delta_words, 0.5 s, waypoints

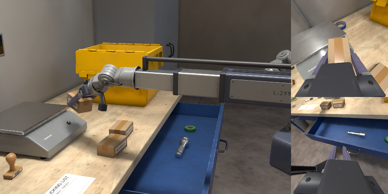R 430 383 1304, -72 66 -21, -1 29 96, 20. L -262 362 1177, -58 57 58, 73 6 68, 60. Camera 673, 0 28 96, 100 1 0

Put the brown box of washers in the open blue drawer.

R right 0 L right 209 down 20 near 29 tipnear 6 cw 32 tipright 4 close 10
